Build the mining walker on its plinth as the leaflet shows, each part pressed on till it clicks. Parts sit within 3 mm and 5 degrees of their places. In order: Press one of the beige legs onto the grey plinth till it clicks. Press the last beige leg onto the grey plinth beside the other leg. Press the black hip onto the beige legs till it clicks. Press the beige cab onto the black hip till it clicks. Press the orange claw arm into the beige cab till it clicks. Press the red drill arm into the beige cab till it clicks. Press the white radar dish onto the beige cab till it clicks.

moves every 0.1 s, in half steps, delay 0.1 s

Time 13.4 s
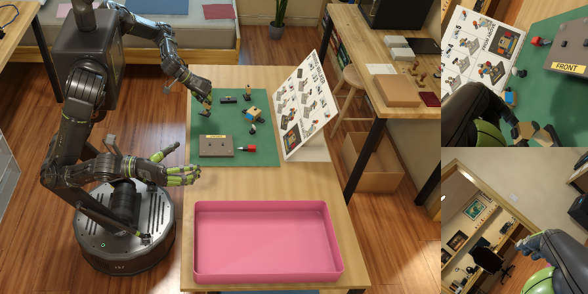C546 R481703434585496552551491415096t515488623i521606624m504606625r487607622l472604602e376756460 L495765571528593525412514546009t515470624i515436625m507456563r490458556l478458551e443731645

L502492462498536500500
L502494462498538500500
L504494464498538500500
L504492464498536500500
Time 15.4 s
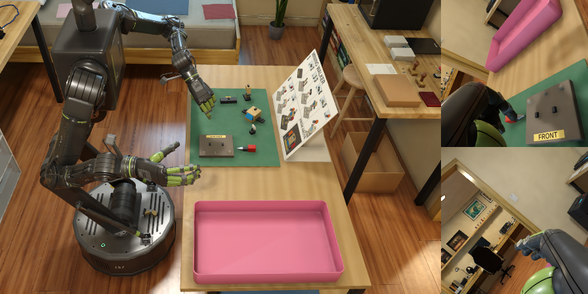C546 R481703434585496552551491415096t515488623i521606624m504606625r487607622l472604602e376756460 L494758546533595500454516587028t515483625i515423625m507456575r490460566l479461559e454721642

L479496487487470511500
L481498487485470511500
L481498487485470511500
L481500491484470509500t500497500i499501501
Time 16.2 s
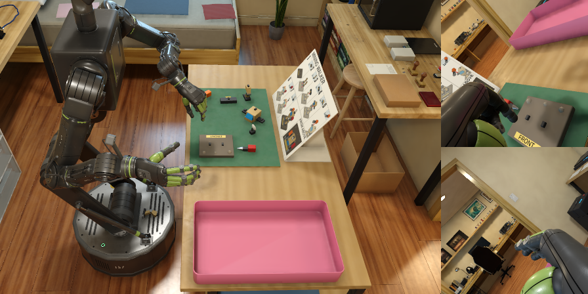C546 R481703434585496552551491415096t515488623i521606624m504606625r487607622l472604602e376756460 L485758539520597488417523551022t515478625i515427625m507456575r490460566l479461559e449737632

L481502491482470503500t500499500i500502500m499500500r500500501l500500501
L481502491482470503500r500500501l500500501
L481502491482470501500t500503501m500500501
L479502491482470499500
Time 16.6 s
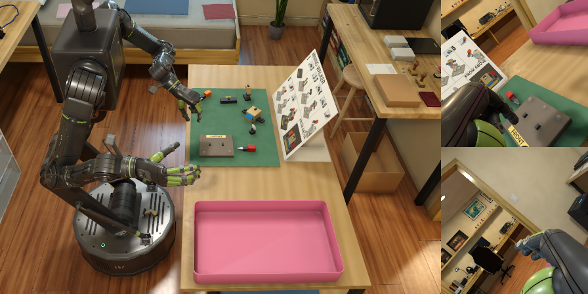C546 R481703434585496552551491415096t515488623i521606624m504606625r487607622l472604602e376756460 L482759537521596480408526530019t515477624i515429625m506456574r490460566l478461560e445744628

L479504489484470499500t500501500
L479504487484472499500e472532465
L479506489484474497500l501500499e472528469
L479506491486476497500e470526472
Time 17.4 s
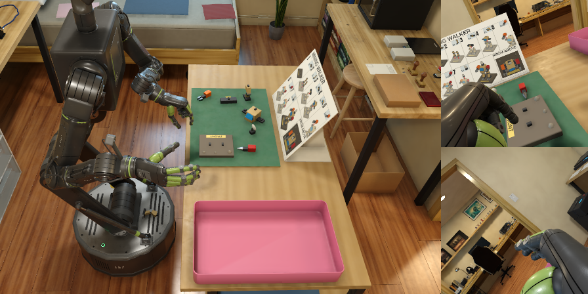C546 R481703434585496552551491415096t515488623i521606624m504606625r487607622l472604602e376756460 L474761532534589469406532489020t515478624i515429625m506456574r490460566l479461559e432756615

L496508498
L498502500
hold
hold
L500500502t500501500i500499500
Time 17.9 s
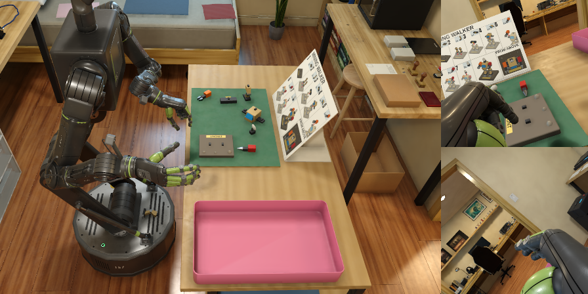C546 R481703434585496552551491415096t515488623i521606624m504606625r487607622l472604602e376756460 L473762531534589469406532486020t515478624i515429625m506456574r490460566l479461559e430758613

L508504504504500504500t500506500i500494500
L516510505509500510500t500506500i500494500
L522510505513500515500
L524512507517500519500
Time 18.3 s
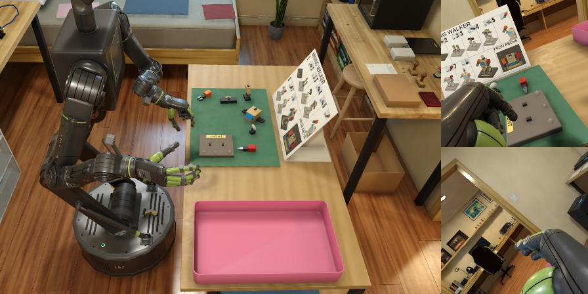C546 R481703434585496552551491415096t515488623i521606624m504606625r487607622l472604602e376756460 L476764532530592473405528488028t515483624i515423626m506456574r490460566l479461559e431757613

L526514507521500521500
L526514507521500523500
L524512507519500523500
L522512507517500521500e531484476
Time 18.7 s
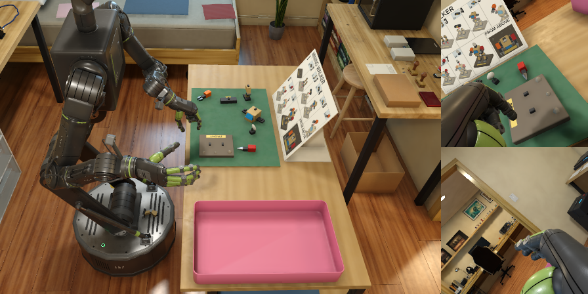C546 R481704434585496552551491415096t515488623i521606624m504606625r487607622l472604602e376756460 L481768533512599490401511491029t515484624i515422626m506456574r490460566l479461559e438755605

L520510505515502515500
L516510505513500511500
L510508503509500510500
L508504504504500506500
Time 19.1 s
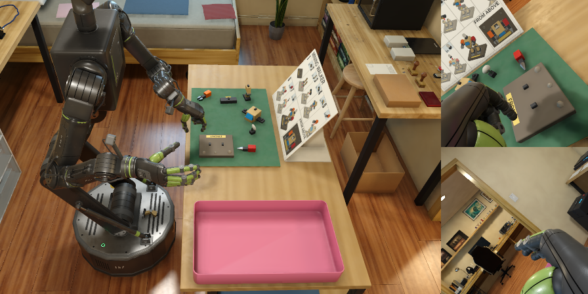C546 R481703434585496552551491415096t515488623i521606624m504606625r487607622l472604602e376756460 L484770534502600499400502491029t515484624i515422626m506456574r490460566l479461559e442753602

L504500504
L502498502500500500500
L500498502
hold
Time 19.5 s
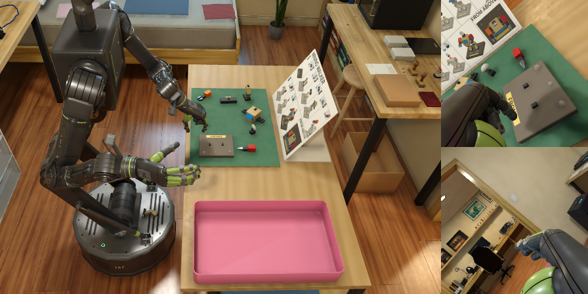C546 R481703434585496552551491415096t515488623i521606624m504606625r487607622l472604602e376756460 L485771535500600500400500492029t515484624i515422626m506456574r490460566l479461559e443752602

hold
L500500494500508500500
L499500486500516500500
L501498482500522500500
L501498478500528500500
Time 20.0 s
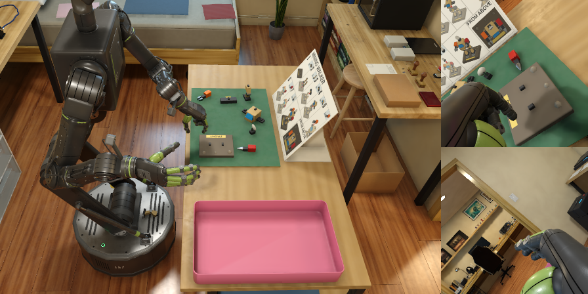C546 R481703434585496552551491415096t515488623i521606624m504606625r487607622l472604602e376756460 L485771533500600500400500498029t515484624i515422626m506456574r490460566l479461559e444752602

L501498476500532500500
L501498476498534500500
L501500478498534500500
L501500482500530498500
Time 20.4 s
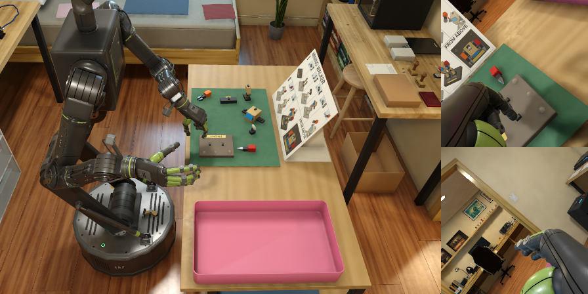C546 R481704434585496552551491415096t515488623i521606624m504606625r487607622l472604602e376756460 L486771527500600500402500521029t515484624i515422626m506456574r490460566l479461559e446750603

L501498484500522498500
L499498484498518500500
L499498486498514500500
L500498492500508500500e510492499
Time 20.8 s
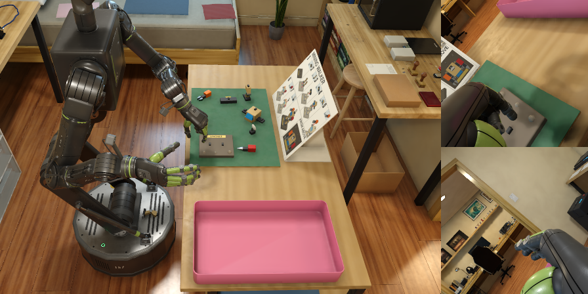C546 R481703434585496552551491415096t515488623i521606624m504606625r487607622l472604602e376756460 L486771523500600500408500540029t515484624i515422626m506456574r490460566l479461559e448748604

hold
hold
L500498502498500500500
hold
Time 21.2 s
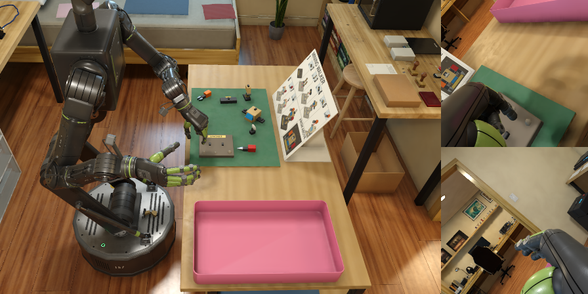C546 R481704434585496552551491415096t515488623i521606624m504606625r487607622l472604602e376756460 L486771522500600500409500542029t515484624i515422626m506456574r490460566l479461559e449748604

hold
L508498496496494502500
L520498491492488504500
L525498487486482505500
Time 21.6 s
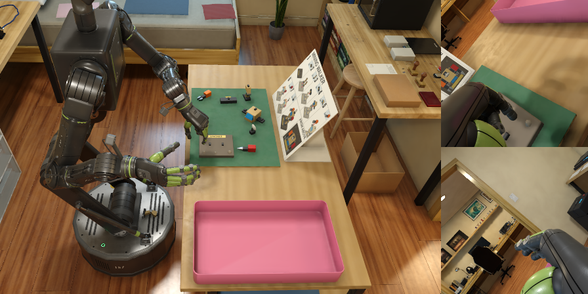C546 R481703434585496552551491415096t515488623i521606624m504606625r487607622l472604602e376756460 L487771521500600498409500541029t515484624i515422626m506456574r490460566l479461559e449748603

L527500486482478505500
L529498486480474505500
L529498486478472505500
L531500484476470505500
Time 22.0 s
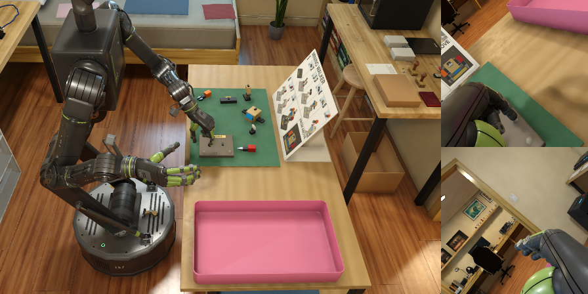C546 R481704434585496552551491415096t515488623i521606624m504606625r487607622l472604602e376756460 L494771517496599484403500523029t515484624i515422626m506456574r490460566l479461559e447750599

L529500484478470503500
L525498487480474501500
L525498489482478499500
L522500491486482499500
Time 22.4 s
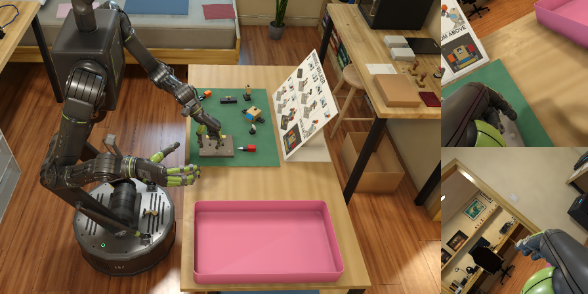C546 R481704434585496552551491415096t515488623i521606624m504606625r487607622l472604602e376756460 L500771513498595469400500504029t515484624i515422626m506456574r490460566l479461559e444752595

L518498491488486499500
L514498493492490498500
L510498495494492498500
L504498498
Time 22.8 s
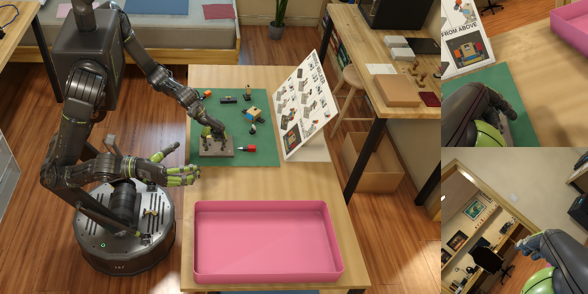C546 R481704434585496552551491415096t515488623i521606624m504606625r487607622l472604602e376756460 L505771510503592460400500493029t515484624i515422626m506456574r490460566l479461559e442753592

L500498500
hold
hold
E504509
E516532
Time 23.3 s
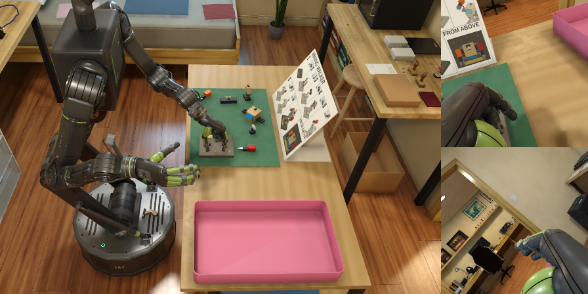C546 R481703434585496552551491415096t515488623i521606624m504606625r487607622l472604602e376756460 L505771510504591459400501491029t515484624i515422626m506456574r490460566l479461559e442753591

E532563
E544586
E546591
E537572
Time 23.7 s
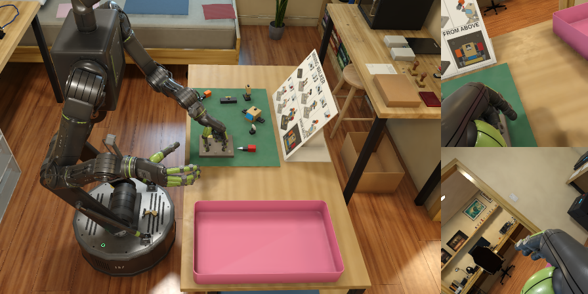C546 R481704434585496552551491415096t515488623i521606624m504606625r487607622l472604602e376756460 L505771510504591459400501491029t515484624i515422626m506456574r490460566l479461559e442753591

hold
hold
hold
hold
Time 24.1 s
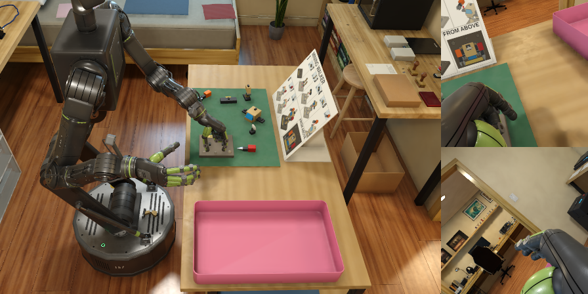C546 R481704434585496552551491415096t515488623i521606624m504606625r487607622l472604602e376756460 L505771510504591459400501491029t515484624i515422626m506456574r490460566l479461559e442753591

hold
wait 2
L497480508e511494506
L493464517500502500500
L485462540502510500500
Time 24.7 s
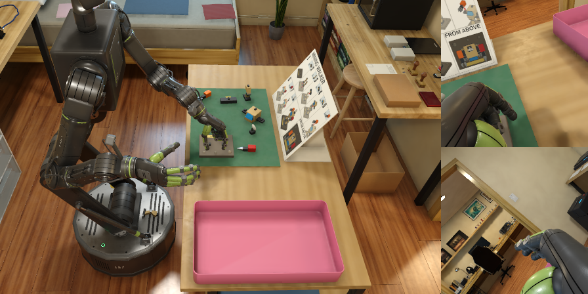C546 R481704434585496552551491415096t515488623i521606624m504606625r487607622l472604602e376756460 L505768511504591459400501492029t515484624i515422626m506456574r490460566l479461559e443752592

L478468565502518500500
L471476582502526500500
L465484591504530501500
L464488595504532501500
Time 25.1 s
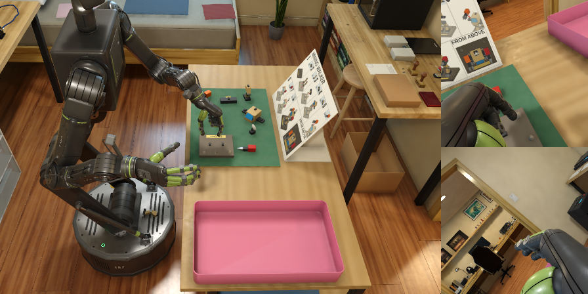C546 R481703434585496552551491415096t515488623i521606624m504606625r487607622l472604602e376756460 L499762525498592461400501507029t515484624i515422626m506456574r490460566l479461559e443752605

L465490591504534501500e482476609
L466492587504536499500
L468492586504536499500
L469492582504536499500
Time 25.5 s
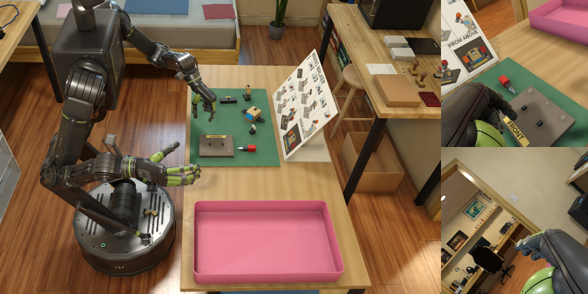C546 R481703434585496552551491415096t515488623i521606624m504606625r487607622l472604602e376756460 L490760548488594467407501536029t515484624i515422626m506456574r490460566l479461559e437746634

L471490578504536499500
L472492576504536499500
L470492576502536498500
L470492574502534498500
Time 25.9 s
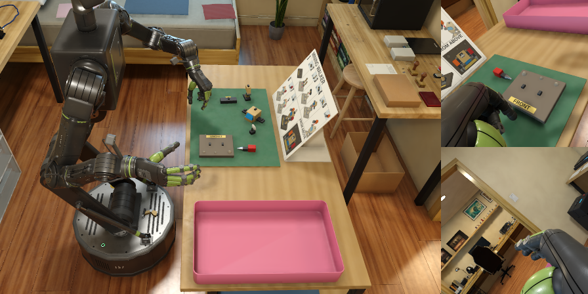C546 R481703434585496552551491415096t515488623i521606624m504606625r487607622l472604602e376756460 L484759565482595474420501560029t515484624i515422626m506456574r490460566l479461559e430735651

L472492572502534498500
L472494572502536498500
L470494572503536496500
L470494572503536496500
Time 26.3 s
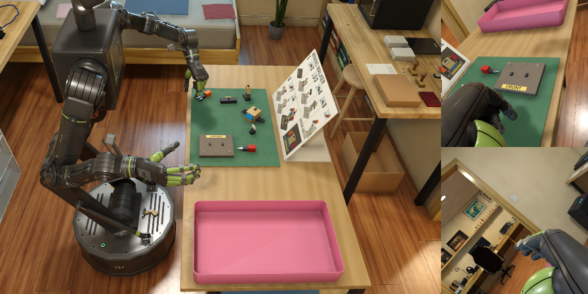C546 R481703434585496552551491415096t515488623i521606624m504606625r487607622l472604602e376756460 L478758579478596481436501577029t515484624i515422626m506456574r490460566l479461559e424727660

L472492574503536496500
L470492574503536496500
L468494573503536496500
L470494576503536496500
